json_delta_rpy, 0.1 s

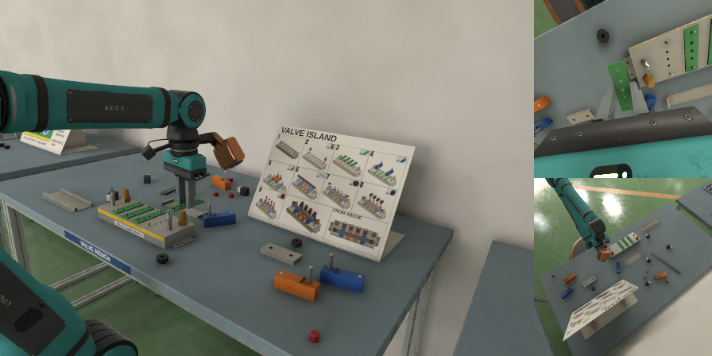R 327 -55 123, 0 -1 -100, 34 94 -1, 25. Camera -385 -568 469, 88 37 -31, 40 -92 4

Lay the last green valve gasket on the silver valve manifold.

{"arm": {"position": {"x": 4.9, "y": 18.0, "z": 0.3}, "rotation": {"roll": 0.0, "pitch": 0.0, "yaw": 1.6}, "grip": 0.13}}
